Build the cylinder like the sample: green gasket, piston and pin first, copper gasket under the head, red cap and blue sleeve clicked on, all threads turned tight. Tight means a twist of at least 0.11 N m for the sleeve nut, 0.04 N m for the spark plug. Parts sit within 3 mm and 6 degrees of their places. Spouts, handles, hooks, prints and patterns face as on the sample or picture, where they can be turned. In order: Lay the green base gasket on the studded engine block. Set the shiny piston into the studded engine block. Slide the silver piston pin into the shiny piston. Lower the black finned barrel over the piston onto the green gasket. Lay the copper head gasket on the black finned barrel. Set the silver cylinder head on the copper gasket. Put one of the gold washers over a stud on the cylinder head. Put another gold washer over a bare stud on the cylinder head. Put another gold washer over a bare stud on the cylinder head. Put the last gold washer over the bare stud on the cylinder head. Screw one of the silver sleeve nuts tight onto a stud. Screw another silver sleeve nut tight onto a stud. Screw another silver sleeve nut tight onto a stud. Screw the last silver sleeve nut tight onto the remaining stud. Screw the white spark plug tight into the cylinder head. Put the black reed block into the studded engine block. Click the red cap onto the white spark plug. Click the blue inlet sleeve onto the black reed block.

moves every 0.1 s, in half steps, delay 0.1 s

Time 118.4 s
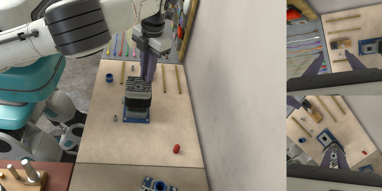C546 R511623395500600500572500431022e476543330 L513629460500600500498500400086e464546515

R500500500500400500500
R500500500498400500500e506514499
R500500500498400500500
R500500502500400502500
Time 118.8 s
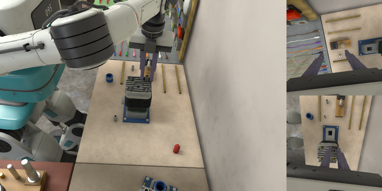C546 R511622395500600500600500500022e478547328 L513629460500600500498500400086e464546515

R500502500500402502500
R500500500500400500500e503512497
R500500500500400500500
R500500500500400500500
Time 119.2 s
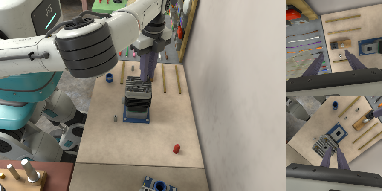C546 R511622396500600500571500570022e479551328 L513629460500600500498500400086e464546514

R500500500500400500500
R500500500500404500500
R500500500500420500500
R500500500500440500479e502504501
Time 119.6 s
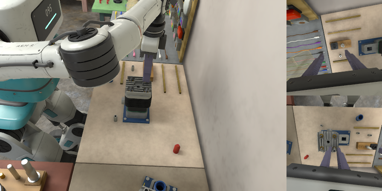C546 R511623395500600500506500600022e480555327 L513629460500600500498500400086e464546514

R500500500498466500500
R500500500500488500500
hold
R500502500500510500500
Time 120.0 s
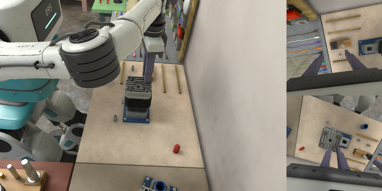C546 R511622395500600500484500599014e481556327 L513629460500600500498500400086e464546515

R500502500500550500500
R500502500500588500500
R500502500500604500500e495480503
R500502500500606500500
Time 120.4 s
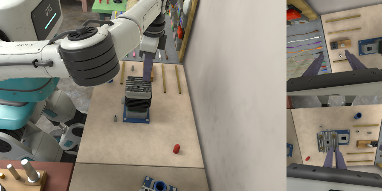C546 R511622395500600500530500596011e480555327 L513629460500600500498500400086e464546515

R500502500500606500500
R500502500500608500500
R500502500500608500500
R500502500500606500500e493478506
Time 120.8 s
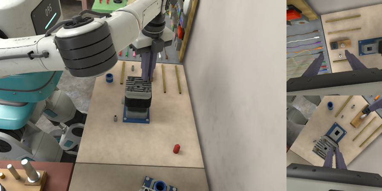C546 R511623395500600500590500543011e479551328 L513629460500600500498500400086e464546514

R500502500500606500500
R500502500500608500500
R500502500500608500500
R500502500500606500500e492478508
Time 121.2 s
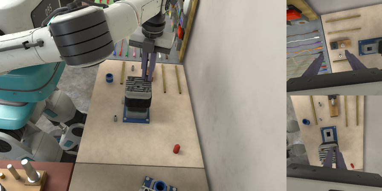C546 R511623395500600500593500463011e478546329 L513629460500600500498500400086e464546514

R500502500500606500500
R500502500500608500500
R500502500500608500500
R500502500500606500500e489472513
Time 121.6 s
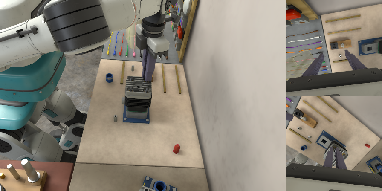C546 R511623395500600500535500406011e476542331 L513629460500600500498500400086e464546514

R500502500500606500500
R500502500500608500500
R500502500500608500500
R500502500500606500500
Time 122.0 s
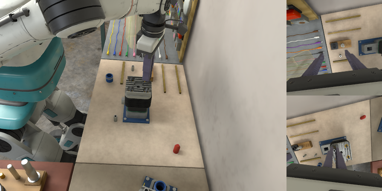C546 R511623395500600500455500411011e474536333 L513629460500600500498500400086e464546514

R500502500500606500500
R500502500500606500500e481470525
R500502500500606500500
R500502500498604500500
